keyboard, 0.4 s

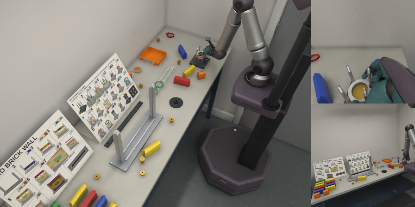R 319 1167 1454, -57 72 39, 57 1 82, 32, tips 15 14 124, 15 79 125, 7 43 74, -10 40 65, -22 40 58. Base. Camera 1258, 0 76 65, 100 0 0

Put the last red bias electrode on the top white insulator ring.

> r31 s1 ring 0 0 1
